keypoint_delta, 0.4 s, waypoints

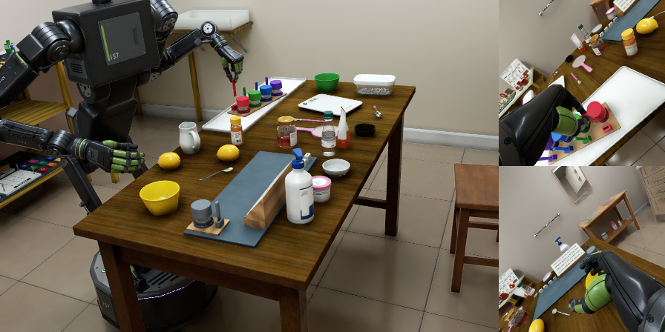R -378 601 1345, 88 26 39, 41 0 -91, 66, tips 15 6 124, 21 87 125, 4 87 125, -12 87 122, -27 88 110. L -118 620 2033, 4 100 -4, -79 5 61, 0, tips 15 -38 124, 16 -56 125, 7 -45 63, -10 -43 56, -22 -42 51. Base. Camera 1514, -4 45 89, 100 9 0

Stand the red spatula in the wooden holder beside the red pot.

R501500500497500504501500495t500501500m500501500r500500500l500501500 L495521506499499500499500499t501488495i502512495m500500500r500500500l501501500 B500500500
